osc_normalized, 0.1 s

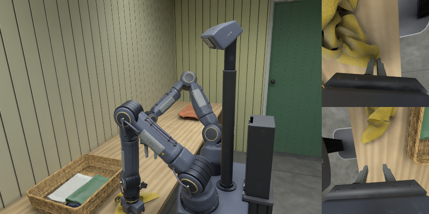R 397 -99 988, 0 7 -100, 100 0 0, 43. L 358 206 815, 5 -2 -100, -95 30 -5, 8. Base. Camera -139 954 1612, 39 -88 -28, -92 -39 -5

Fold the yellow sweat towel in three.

[0.000, 0.000, 0.000, 0.000, 0.000, 0.000, 0.22, 0.000, 0.000, 0.000, 0.002, 0.004, 0.001, 0.94, 0.000, 0.000, 0.000]
